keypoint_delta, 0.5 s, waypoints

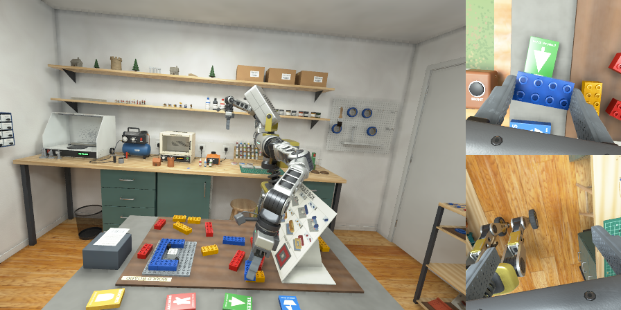R -34 96 1664, 0 100 0, -7 0 100, 110. L 86 431 549, -26 97 -5, 12 8 99, 62. Base. Camera 1379, 1 18 98, 100 -7 0

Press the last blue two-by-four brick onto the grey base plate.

R500500500 L333535589479491500494502518
